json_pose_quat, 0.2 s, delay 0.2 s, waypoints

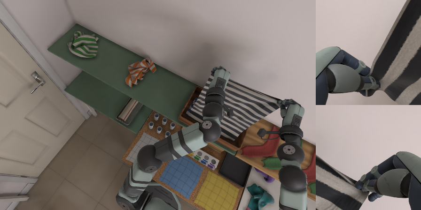R 633 -112 850, 73 28 -62, 66 -7 75, 0, tips 10 43 103, 18 39 104, 2 46 109, -11 38 102. L 633 141 844, 71 32 -63, -67 -1 -75, 0, tips 11 -37 105, 18 -43 106, 4 -42 105, -10 -38 102. Base. Camera 133 167 1431, 39 17 -91, 50 -86 6
{"right": {"position": [0.633, -0.112, 0.850], "rotation": [0.191, 0.615, 0.656, 0.393], "gripper": 0.000, "thumb": [0.010, 0.043, 0.103], "index": [0.018, 0.039, 0.104], "middle": [0.002, 0.046, 0.109], "ring": [-0.011, 0.038, 0.102]}, "left": {"position": [0.633, 0.141, 0.844], "rotation": [0.387, -0.686, 0.588, -0.182], "gripper": 0.000, "thumb": [0.011, -0.037, 0.105], "index": [0.018, -0.043, 0.106], "middle": [0.004, -0.042, 0.105], "ring": [-0.010, -0.038, 0.102]}, "base": [0.000, 0.000, 0.000]}

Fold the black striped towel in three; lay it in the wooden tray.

{"right": {"position": [0.647, -0.112, 0.840], "rotation": [0.194, 0.614, 0.655, 0.395], "thumb": [0.017, 0.072, 0.087], "index": [0.015, 0.021, 0.095], "middle": [0.004, 0.030, 0.099]}, "left": {"position": [0.647, 0.141, 0.834], "rotation": [0.389, -0.685, 0.587, -0.185], "thumb": [0.017, -0.072, 0.087], "index": [0.016, -0.023, 0.096], "middle": [0.004, -0.033, 0.100]}, "base": [0.000, -0.001, 0.000]}
